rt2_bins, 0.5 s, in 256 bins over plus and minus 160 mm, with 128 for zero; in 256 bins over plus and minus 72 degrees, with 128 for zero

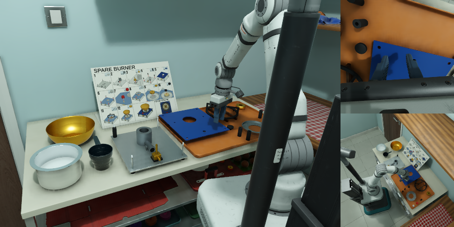R 494 13 94, 0 1 -100, -57 82 1, 36. Base. Camera -451 436 585, 89 -18 -42, -19 -98 3

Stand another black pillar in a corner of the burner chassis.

0 122 58 120 128 128 118 172 128 128 128
